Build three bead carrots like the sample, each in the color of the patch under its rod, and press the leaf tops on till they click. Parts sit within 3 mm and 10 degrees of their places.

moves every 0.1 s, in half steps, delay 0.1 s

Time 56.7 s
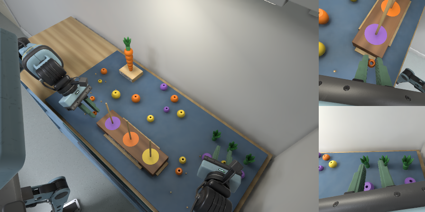C556 R557659315542546579588500453028e488648214 L440674354555581477464498407017e363655419

R537514490478526513500 L516454446500478500500
R531514481478526513500 L520454449500478500500e594458469
R521516471480524514500 L527452454500478500500
R511514463481524516500 L535448460500478500500
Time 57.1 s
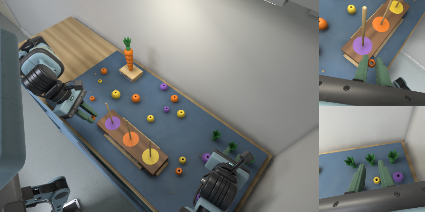C556 R564662313548560564580500439028e489643220 L443664344557581486478499403017e379649414

R500512461481524516500 L542448467500478500500
R490510461481524516500 L548450476500478500500
R486512462483524518500 L554452485500478500500
R485514464484524520500e497478505 L558454492500478500500
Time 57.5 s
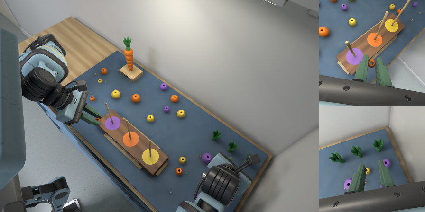C556 R564666303550575543565500424028e489638221 L454652336559581498497499400017e398637403

R485518466484524520500e497484507 L561456498500478498500e528442466
R488520472487522519500e499486515 L555460501500480498500e518440468
R490524482489518517500e500496518 L543466501500484500500e517458472
R494514493494512509500 L529476502502490498500
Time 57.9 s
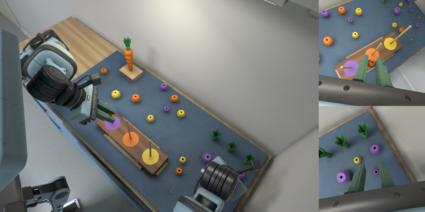C556 R561670297545585528553501415028e489636223 L465644336558581506511500401017e403628397

R498512498497506505500 L513492502
L504498501500498500500
L500500500
hold
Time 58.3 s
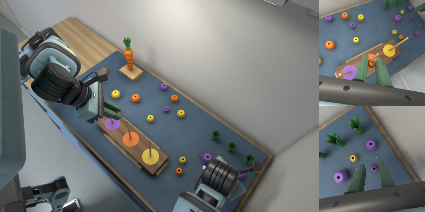C556 R560671296542588523548500412028e489635225 L469641336558581510517500401017e404625394

R500512500 L515502495500500498500
R498530498 L544506487
R498542498500500502500 L548512484498500500500
R500542500 L527514491
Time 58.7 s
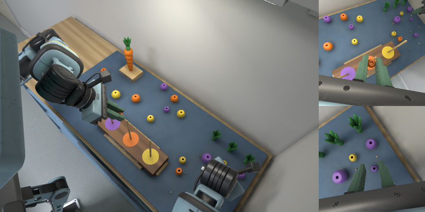C556 R560674296542588523548500412028e489637225 L474641335559580510517500401017e407625392

R500538500 L506518499
R498530500 L498522500
R500524500 L498540500
R500516500 L500568500
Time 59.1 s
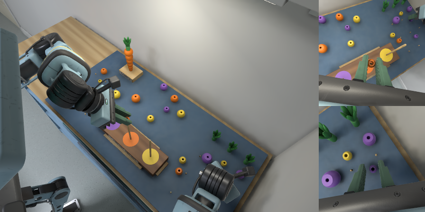C556 R560683296541588524548501412028e489641224 L477645334558581509517499401017e408627391

R500508502 L500588500
L500592500
L500592500
L500592500
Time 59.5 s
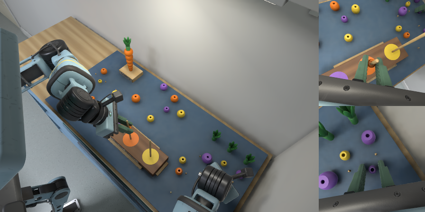C556 R560685296542588524548501412028e489642224 L477663333559581509517499401017e408638393

L500576500
L500548500e496520503
L500522498
hold
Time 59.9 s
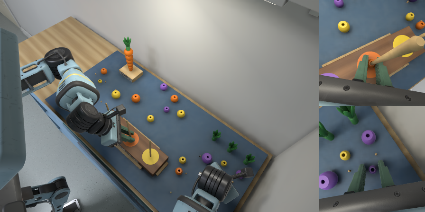C556 R560685296542588524548501412028e489642224 L477679333559581509517499401017e407646395

L500502500
R500502500
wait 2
R500500500500500500488 L500502500500500502515
hold
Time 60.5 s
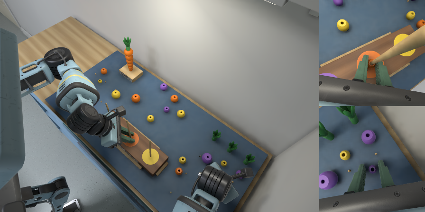C556 R560685296542588524548501412027e489642224 L477679333559580509516499401019e407646395

hold
hold
R500496500 L500498502
R500478500 L498478502500500498500
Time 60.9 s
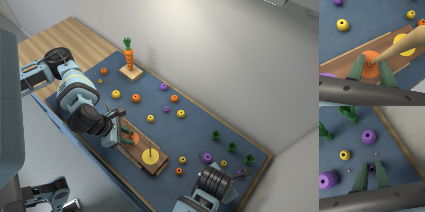C556 R560685296542588524548501412017e489642224 L477679333558581509516499401032e407646394

R496456501 L498450500
R476438511 L496424499500500498500
R453434520 L496406499502500498500
R438440527498500500500 L496398501501500496500
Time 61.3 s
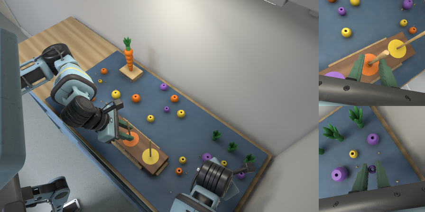C556 R555673299542588524548501412017e489636223 L476664333560580509516499401032e407638394

R429448531 L496398501
R423452534 L495400503502500498500
R423452534e495468503 L491404508501500496500e491440494
R423454534 L478424533
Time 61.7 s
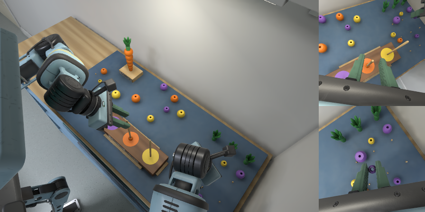C556 R541663305542588523548501412017e488632223 L475644334562578510516499401032e407629392

R421456534 L464450562499500496500
R420460537 L457482580
R420460537 L454508585502500498500
R419462535 L454526585502500498500
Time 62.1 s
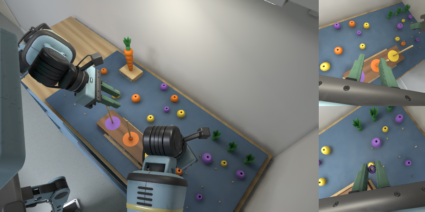C556 R523653313542588523548501412017e487625226 L467636348564577509516499401032e398625400

R419464533 L455534582501500496500
R417466535 L457540580
R416468537e487468537 L459546578500500498500
R416472537e484466542 L459550578500500498500
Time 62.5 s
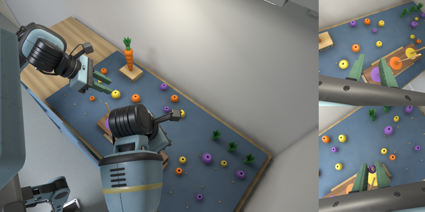C556 R502644321541588524548501412017e485617235 L456645368566575510516499401032e375637416

R415472536e482468544 L459550578501500496500
R415474536e481470545 L458550576
R414478538 L458550576500500498500
R414480538 L460550575499498496500
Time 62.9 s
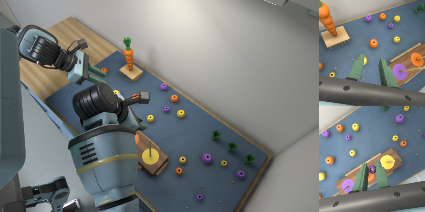C556 R486639328541588523548501412017e481612242 L448655383567573510516499401032e358643421

R414484538 L459550578
R414488538 L459550578502500498500
R415496536 L462550573501500496500
R432508528 L468548555
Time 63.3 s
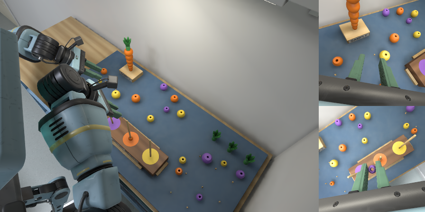C556 R466636337541588523548501412017e475607255 L439666399569571510516499401032e334647421

R453520520 L479544537
R477516509 L491526518
R495506503
L500500500
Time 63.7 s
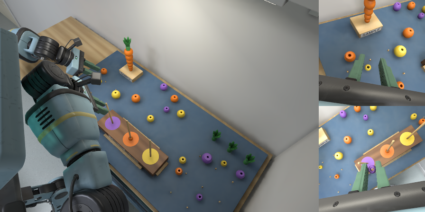C556 R458639341541588523548501412017e471606262 L435673406570571510516498401032e322646418

hold
R501500506 L500504500500500500496
R501502536 L500520500
R503504563502498500500 L500536500502502498500
R502504549 L500544500
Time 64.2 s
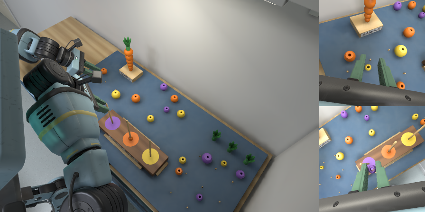C556 R458639346540588524548501413017e469607268 L435676406570571510516499401028e321647418

R501506516 L500540500500500500500
R502510500 L500534498
R500514498 L500528498
R500520500 L500520500
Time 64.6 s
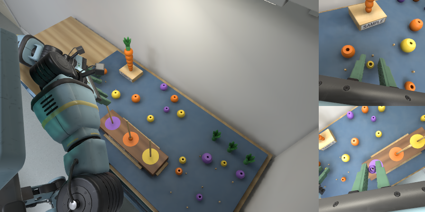C556 R458641350540588524549502413017e468608269 L435685406570570510516499401028e321648418

R500530500 L500512502
R500556500
R500578500 L500502500
R500590500
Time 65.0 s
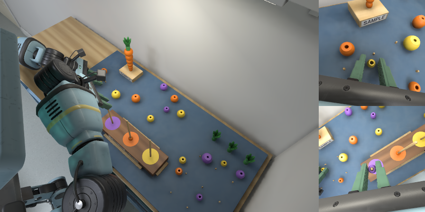C556 R458648350541588524549502413017e470611269 L435687406571570510516499401028e321648418

R500592500
R500590500e511540506
R500586502e507534507
R500562500e505526505
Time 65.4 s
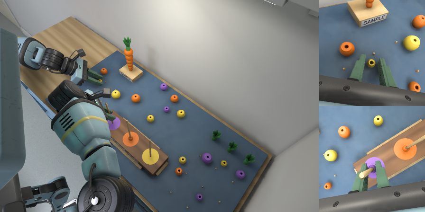C556 R458669350541588524549501413017e473621270 L435687406571570510516499401028e321648418

R500534500
R500514500
hold
hold
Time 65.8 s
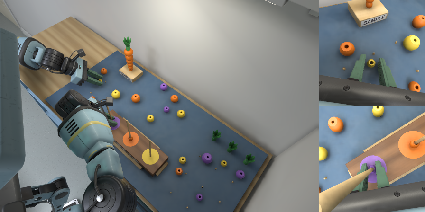C556 R458678350541588524549502413017e474624271 L435687406571570511516499401028e321648418

R500502500500500500515 L500502500500500500488
hold
hold
hold
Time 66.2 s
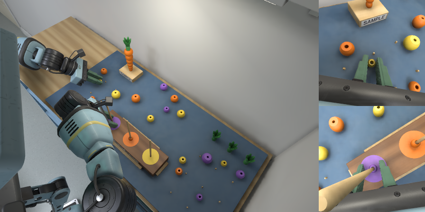C556 R458678351541588525549502413032e474624271 L435687406571570511516499401017e321648418

R490502492500502500500 L500490500
R472498481500506500500 L500468500500498500500
R462492463500510502500 L510444488500496500500
R468482441500514502500 L523434465e547498513
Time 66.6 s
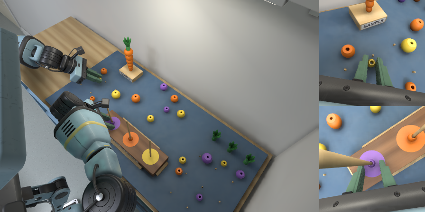C556 R453677346542588523545502411032e474623271 L435680405570570512517499402017e322648418

R497474427500516500500 L540436445500496500500e575500517
R534472424498518500500 L548442435
R558474423498518500500 L551450430500496500500
R566474423500516500500 L553452430500496500500
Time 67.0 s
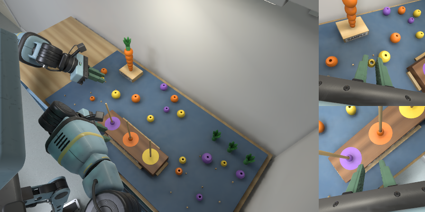C556 R456672332544588518535502406032e477621263 L444668394570570513519499402017e336648421

R568474425500516500500 L553454428500496500500
R571476428498516500500e519490414 L552456426500496500500e617482484
R574482432498516500500e516492417 L552458426500496500500e614476479
R579484435500518500500 L552460426500496500500e610474470
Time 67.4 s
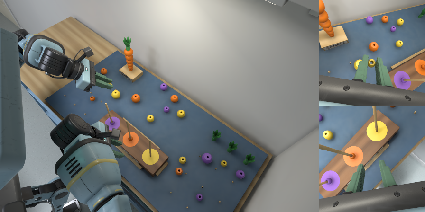C556 R474666314546588512522502402032e484619239 L457657376570570516523499403017e368645419

R581486439500518500500 L554464424500496500500e608472460
R584490442498516500500 L554466424500496500500e604470450
R587494446498516498500 L554468424500496500500e595468446
R588496450500516498500 L556472423500496500500
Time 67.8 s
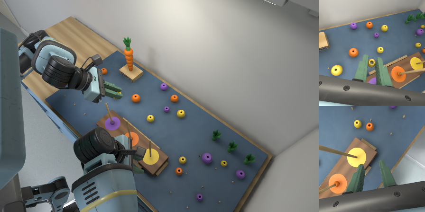C556 R490664302546588506511502401032e486620227 L468650361569570518526499403017e385641411

R591500455500516500500 L555474421500496498500
R594504459500516500500 L555476421500496498500
R594506462500516500500 L555478421500496500500
R596508468500516498500 L555480421500496500500
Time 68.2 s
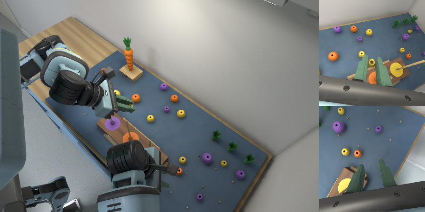C556 R510664292547588501498502400032e486623216 L480645344568570520529499404017e404634397

R594512471500516498500e500506492 L557484419502496500500
R594516473500516498500 L557486419502496498500
R583520477502514498500 L550488427500496498500
R564528483500512500500 L541492443
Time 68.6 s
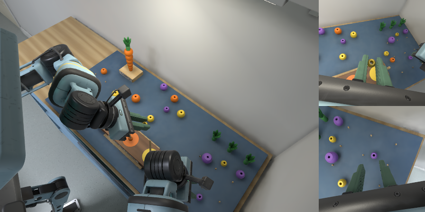C556 R531667285547588494486501401032e486626214 L492641326568570523532500405017e417629379

R539524492500508500500 L529492461
R514512499
hold
L498500500
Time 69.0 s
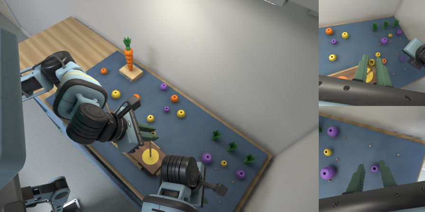C556 R538671283546588492481501402032e487628216 L497640320568570523533500406017e421626369

hold
R500510500 L497504495
R498530500 L487508488
R496542501 L485512489
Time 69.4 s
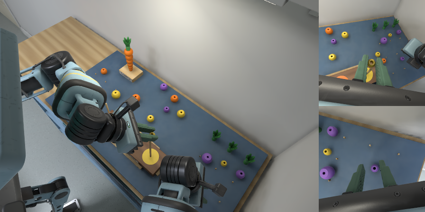C556 R538673283546588493481502402032e487629216 L497641319568570523533500406017e422627369

R498542500 L493514493
R500538500 L498518498
R500532500 L500522500
R498524500 L500540500
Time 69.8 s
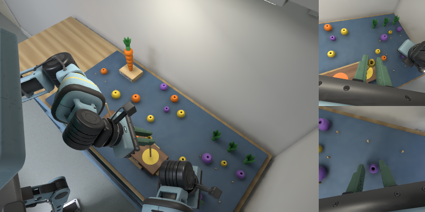C556 R538682284546588492481501402032e488633215 L495644317568570523533500405017e422628369

R500516500 L500570500
R500508500 L500588502500500500497
L500592502500498500508
L500592500
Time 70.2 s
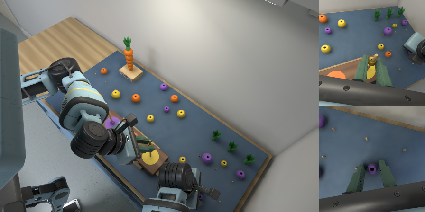C556 R538685283547588492481501402032e488635215 L495662317568570523533499406017e422639371

R500500500 L500592498500500500500
L500576498
L500548500
L500522500
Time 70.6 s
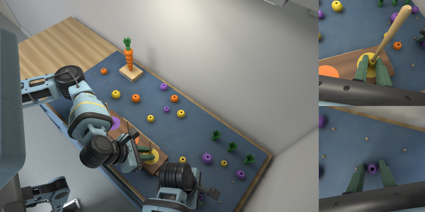C556 R538685284546588492481501402032e488635215 L495677317568569524533499406017e422647372

L500508500
Le499494504
hold
hold
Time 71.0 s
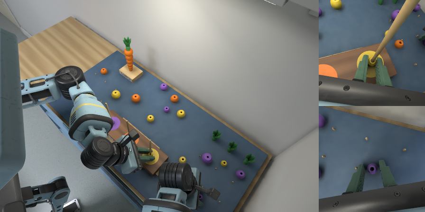C556 R538685283546588492481501402032e488635215 L495679317568569523533499406017e422648372

hold
R500500500500502500487 L500502500500500500515
hold
hold
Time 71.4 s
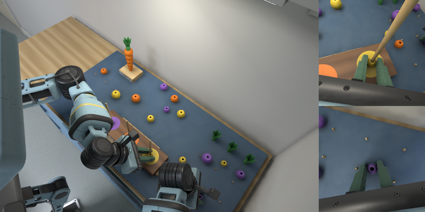C556 R538685283546588492480502402021e488635215 L495679317568569523533499406032e422647372

hold
R500488502500496500500 L489496496498502502500
R500464502500492500500e497478495 L469488490499504504500e498498502
R493442516500490500500 L449474490499508504500e491488518
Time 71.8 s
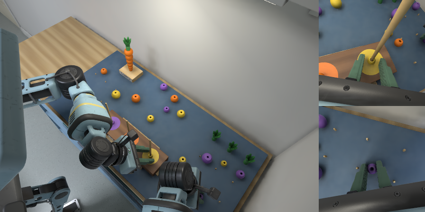C556 R538683284546588493482501402021e488635215 L493679316568570522532499405032e422647373

R477432539500486500500 L432462495497512507500e486480529
R464434562500482500500 L422454510498512509500e478476543
R458440576500482500500 L424450526498512509500
R455446579500482500500 L426450539498514509500
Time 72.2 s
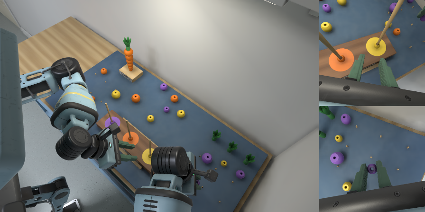C556 R532669294547588499494502400021e487627219 L478670317566574516524499403032e419644379

R451450579500482500500 L428452545498514509500
R446452578500482500500 L428458549500512508500e448468566
R444454577500484500500 L427466554500512508500e435456570
R440454575500484500500 L429478561500514510500e426474570
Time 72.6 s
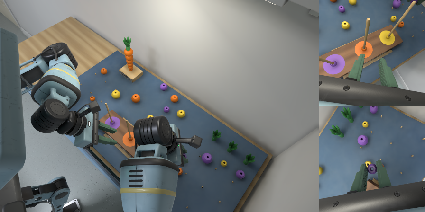C556 R521658311547588505508502400021e486622232 L462660327563577508514499401032e409638392

R435458572500482500500 L432490569500514510500
R430462569500482500500 L437504572498514511500
R425466564500482500500 L440514575498514511500
R421468561500482500500e477474546 L447520580500514508500
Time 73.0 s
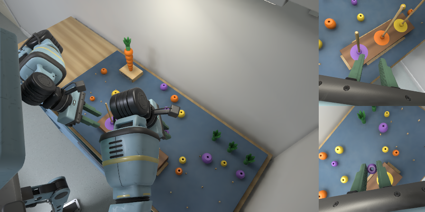C556 R504648329546588512523501403021e481615247 L446659344557582500502499400032e386639411

R416470558500482500500e473470546 L454522583502512508500
R413474554500482500500 L458524586502512510500
R410478549500482500500 L465524587500514510500
R407484545500482502500 L469528588500514508500
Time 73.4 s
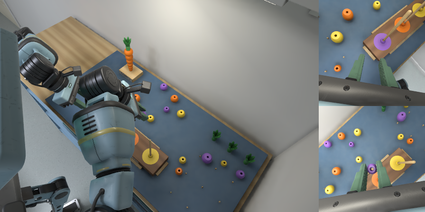C556 R484642341544588518536501407021e475609258 L436665363551586495492499400032e361645420

R404486542500482502500 L473530589502512508500
R411488536500484500500 L477534578502512508500
R428490529500486500500 L483536557501510506500
R455494519 L490528533501506504500
